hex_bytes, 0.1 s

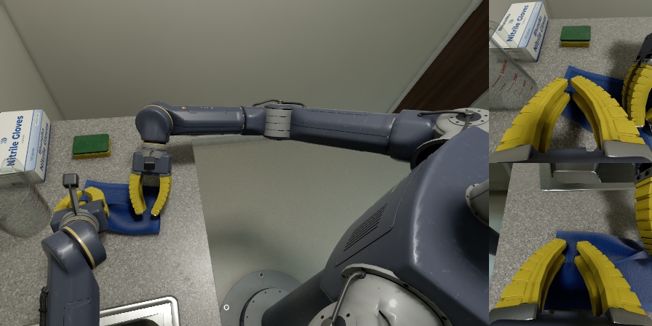R -145 725 322, -1 59 -81, -100 0 1, 16. L -289 680 331, -31 61 73, 92 0 39, 3. Camera 1662, 12 82 57, 99 -15 0

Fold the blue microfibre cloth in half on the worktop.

801813800800800800E8D800800800800800800F3E
